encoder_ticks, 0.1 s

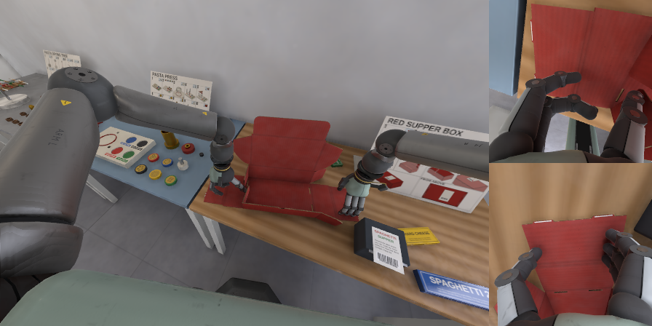R joints 100 51 -123 95 -65 5 -47, 526 -348 19, 0 0 -100, -100 1 0, 98, tips 0 -56 144, 23 61 146, 0 60 146, -23 60 146. L joints 103 25 -122 104 -68 4 -99, 492 159 40, 0 10 -100, 8 -99 -10, 58, tips 0 97 132, 23 6 137, 0 22 97, -23 1 140. Torso joints 682. Base. Camera 127 13 627, 66 9 -74, 14 -99 0
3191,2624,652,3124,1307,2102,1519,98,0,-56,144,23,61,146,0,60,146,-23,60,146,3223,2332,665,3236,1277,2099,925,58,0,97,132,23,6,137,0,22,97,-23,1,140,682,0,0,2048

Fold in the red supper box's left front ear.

3167,2611,643,3103,1325,2105,1504,83,0,-53,145,23,58,147,0,55,147,-23,55,147,3223,2330,666,3232,1275,2102,927,59,0,98,131,23,6,137,0,22,97,-23,1,140,680,0,0,2048
